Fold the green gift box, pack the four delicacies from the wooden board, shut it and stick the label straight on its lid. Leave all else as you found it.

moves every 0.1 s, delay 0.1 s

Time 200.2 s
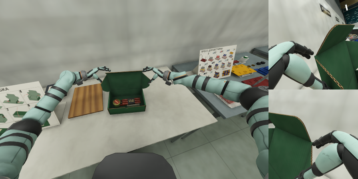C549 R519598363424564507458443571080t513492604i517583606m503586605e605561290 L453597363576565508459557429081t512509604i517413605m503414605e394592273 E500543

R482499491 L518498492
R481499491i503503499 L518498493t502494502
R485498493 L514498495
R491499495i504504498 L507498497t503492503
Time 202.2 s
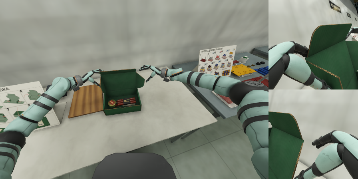C549 R515598370423564500452443567080t513492604i518583606m503586605e598560295 L445598357574564520471557423080t512506604i517413605m503414605e386592263 E500543

R483499505501496500500 L490498500t501501500
R489499497501498500500 L499498498
R497498497
R500498498
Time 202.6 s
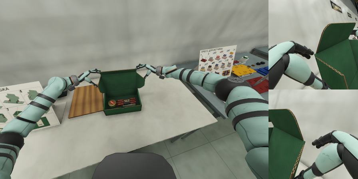C549 R509598372424565496448443564080t513492604i518583606m503586605e588560300 L441598357574564520471557424081t513507604i517413605m503414605e385592261 E500543

hold
hold
hold
hold
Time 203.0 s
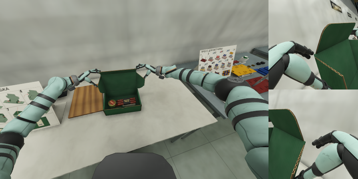C549 R509598372424565496448443564080t513492604i518583606m503586605e588560300 L441598358574564520471557423081t513507604i517413605m503414605e385592262 E500543

R502498498 L501498498
hold
hold
hold
R496498493 L506499498
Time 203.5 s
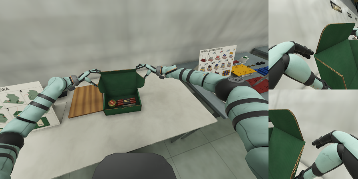C549 R509598372424565496448443564080t513492604i518583606m503586605e588560300 L441598357574564520471557423081t513507604i517413605m503414605e385592262 E500543

R491498487 L511498497
R490498486 L512498497
R489498488 L511498497
R487499489 L511498498
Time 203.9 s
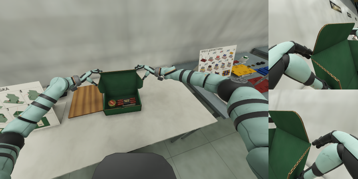C549 R506598369424565496448443564080t512492604i518583606m503586605e590560299 L445598357574564520471557423081t513508604i517413605m503414605e385592262 E500543

R485499490 L510498499
R485498493 L510498499
R485498495 L511498499t500499500
R491498496t503501500 L507498499
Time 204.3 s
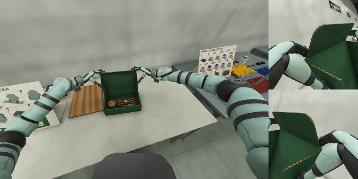C549 R500598365424565496448443564080t511492604i518583606m503586605e589561299 L449598357574564520470557423081t513508604i517413605m503414605e386592263 E500543

hold
hold
Lt501498501
R499498498501499501500t504502501 L501498498501501500500
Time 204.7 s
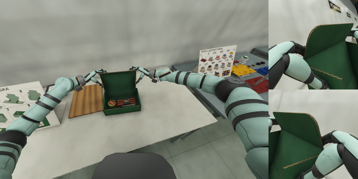C549 R498598365424565496448443564080t511491603i518584606m503586605e588561300 L451598357574564520470557424081t512509603i517413605m503414605e386592263 E500543

R498495495509494502500t504503501 L503495496509506501500
R498492492517489502500 L504492493517510503500
R499493488519489503500 L505493488519511503500t502498500
R501497482518491503500 L505497484518509503500
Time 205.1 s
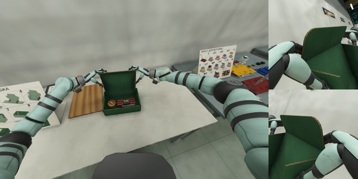C549 R497596363423564498444434551080t513492604i518584606m503586605e588564300 L452596355574563522463566434081t512508604i518413605m503414605e389596263 E500543

R502503477515494503500t502503500 L505502479515506502500
R503508474512496502500t502504500 L505507475512504502500
R503511474510498501500t501505501i501502500 L505512475510502502500
R502515476509499500500 L505515477509501503500
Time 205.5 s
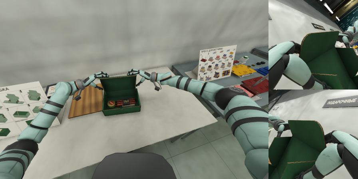C549 R498598355421561505443423528080t514493603i517586605m503586605e592570296 L453597347574561529455577455081t513507604i517413605m503414605e393604257 E500543

R501519480508499498500 L506518480507501504500t501500501
R499521482507498496500t501502500 L506521483506502506500i500503501
R500523484507498496500i500497501 L505522485506502507500
R502523486507498496500t500502500i499495501 L502523486505502506500t500499500i500505502
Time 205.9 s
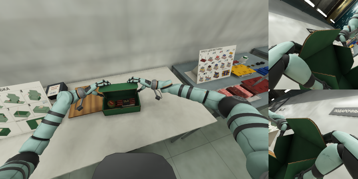C548 R498604347422561511441421518080t514495604i519590604m503586605e596577292 L455604340571561535450579464081t513507604i518410604m503414605e395610249 E500543

R509520489505499497500 L495520486503501504500i500506502e500504486
R515518490t499501500 L489517486
R516518489t499501500 L488518485t499500500i500504501
R517517491499500500500t499501500i500501500 L488515484499500501500
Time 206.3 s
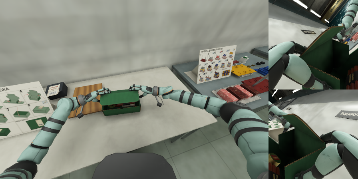C549 R502615341424564515437423510077t514496604i518585605m503586605e599581287 L453615333568564537444577470081t514507604i518414605m503414605e396612241 E500543

R525507509495501501500t499498501 L480491486497500506500
R532499527490503501500i500498501m500499500 L474464491494499510500t499498500i500501500m500502500
R524503534480506501500t499496500i500500501m500501500 L486450500493495510500t500494501i500502500m500501500
R511512534471509501500 L501447508494491508500t500490502i500504501m500502500
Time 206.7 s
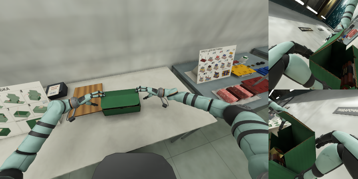C548 R513620345424564511438423517080t513494605i518587605m503586605e601581286 L445612328562571535438571466079t513507604i517416606m503414605e387606237 E500543

R504516532468511501500 L509447511495490507500t500488501i500506501m500504500
R502517531468511501500 L513447512495489506500t500500499i500501500m500502500
R499520529468511501500 L519448512496488505500t500502499i500501499m500505500
R495523525471510501500i500502499 L525453511496489504500i500497499m500501500
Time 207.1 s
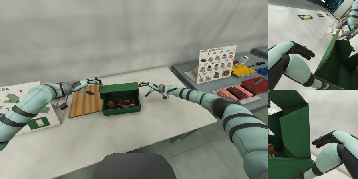C549 R516627359423563492445440558080t513492604i517585606m503587605e591580293 L447590333547580536436559451065t513496605i517421606m503417605e374584246 E500543

R489522513481507501500 L538468507498491502500t500495500i500502500m500503500e510487539
R483520502492504500500 L550484504501492499500t500499500i500502500m500503500e527517543
R481519497 L557493502502493498500t500497500m500501500e537531544
R483516495 L560498500502495498500t500502500i501500500m500502500e545535542
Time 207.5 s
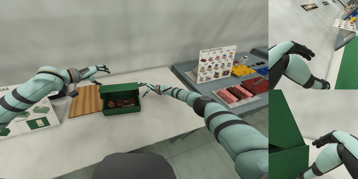C549 R512636365421558482452460578080t513492604i517584606m503587605e575584297 L462576337539583540442556440064t513497605i517421606m503421605e377576262 E500543

R490509496 L559501500503495497500i500501500m500501500
R496502498 L556503500504495497500
L546509500505497495500
L533514500506499494500
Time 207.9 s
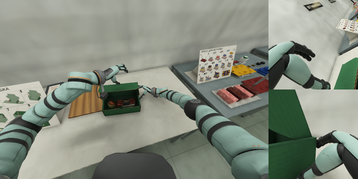C549 R507642364421558482453460578080t513492604i517583606m503587605e567588296 L487576338538580547449560439064t513499605i518422606m503422605e398590278 E500543

L517510499505500496500
L505503498
L500500499
hold
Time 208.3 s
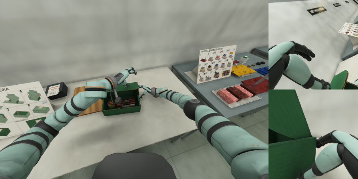C549 R506642365421558482453460578080t513492604i517583606m503587605e567588296 L496581338542574552453567442064t513499605i517423606m503422605e406599277 E500543

hold
hold
R500497497
hold
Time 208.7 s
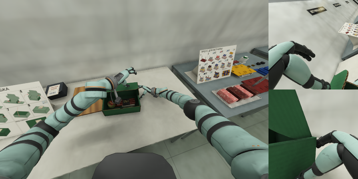C549 R506642364421558482453460578080t513492604i517583606m503587605e567588296 L496581338542574552453567442064t513499605i517423606m503422605e406599277 E500543

hold
hold
R500498495 L497507498500501500500
R500498491500501500500 L495516497
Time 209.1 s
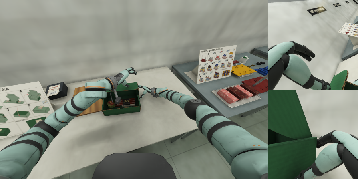C549 R506642364421558482453460578080t513492604i517583606m503587605e567588296 L496581338542574552453567442064t513499605i517423606m503422605e406599277 E500543

R501497490 L497519493500501500500
R501497490i501504499 L501518489
R500498493i501505499 L502517488
Ri501505499 L502518489
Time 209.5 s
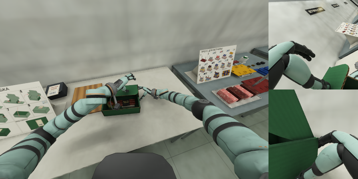C549 R507641361421558483454460579080t513492604i517586605m503587605e575587295 L495590335543574551452567443064t513499605i517423606m503422605e404603271 E500543

L501518489
L502518488
Ri501500500 L502518489t499501499
Ri500499501 L502518490
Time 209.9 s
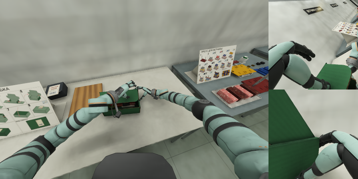C549 R506641361421558483454460579080t513492604i518589604m503587605e575587295 L495598331543575551452567443064t513499605i517423606m503422605e405609265 E500543

L501519493
Ri499498501 L501519496
L500517503
L499516510
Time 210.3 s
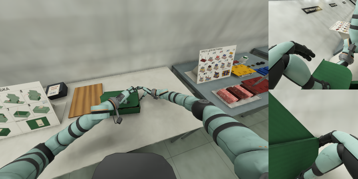C549 R506641361421558483454460579080t512492604i517588605m503587605e575587295 L496606328543575551452567443065t513499604i517423606m503422605e405613258 E500543

L498514514
Ri501499501 L498513515
L499516510501500500500t497499501
Ri501498501 L500519503
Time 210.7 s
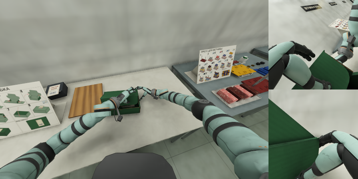C548 R506641361421558483454460579080t512492604i517588605m503587605e575587295 L495613334543575551452566442065t515500604i517423606m503422605e406613258 E500543

L500519496t495498501
L500516492499500501500t495498500
L499507489493499506500t497499500i500499500
L498498486487498511500t499496500i500503500m500502500
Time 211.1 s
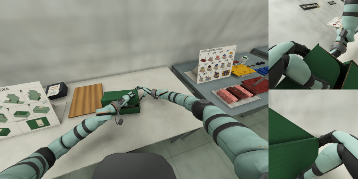C549 R506641361421558483454460579080t512492604i518587605m503587605e575587295 L495621332541576549452565441066t514500605i517420605m503422605e407615254 E500543

L497497486487498512500t499493501i501506501
L498502487490499509500i501507501e499493512
Ri500501500 L499509490494499505500t500496500i500507501m500502500e499498503
L500513492t500504499i500503500m500499500
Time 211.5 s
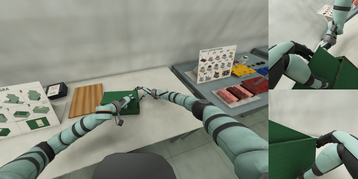C549 R506642361421558483454460579080t512492604i518586605m503587605e575587295 L494622326528589537445546430059t513494606i518421605m503424605e406612259 E500543

L500515494
L500516496i500503500
L500517498
L501515498
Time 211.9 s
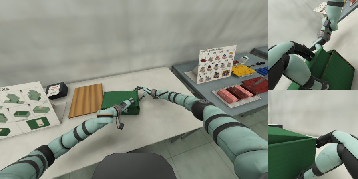C549 R506642361421558483454460579080t512492604i518586605m503587605e575587295 L494629325528589536445545430064t513498605i518421605m503422605e406614256 E500543

R500498499 L500512498t500501500i500503500
L500507499
L500503499
hold
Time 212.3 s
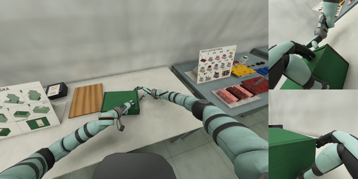C549 R506641361421558483454460579080t512492604i518586605m503587605e575587295 L494634324528589536445546430064t513499605i518424605m503422605e407615253 E500543

Lm501501500
Li500500501
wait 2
Lm500502500
hold
R500499500 Li500500499
hold
R500498499 Li500499499m500502500
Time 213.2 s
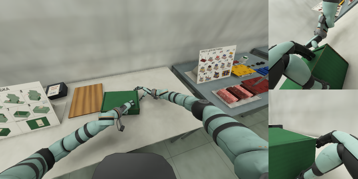C549 R506642361420558483454460579080t512492604i518586605m503587605e575587295 L494634324528589536445545430064t513499605i518423606m504422605e407616253 E500543

hold
R504492500 L500494498t500499500i500501500
R513482504 L500484496m499503500
R517476505t500504501i499500500 L501477495i500502500m500501500
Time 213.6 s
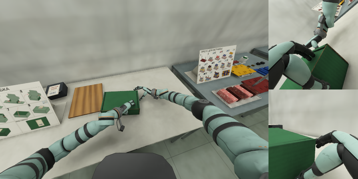C549 R507641361421558483454460579080t512492604i518586605m503587605e576587295 L494633324527589536445545430064t513499605i518423605m504423605e407615253 E500543

R514477502t500512502i499494501m500497500 L501477495t500495500i500505500m500502500
R509481500t500504500i500496500m500496500 L501478496t500498500i500504500m500502500
R505485498t500499500i500499500m501500500 L500479496m500501500
R503487497t500505500i500498500m500498500 L499480496t500495500i500504500m500503500
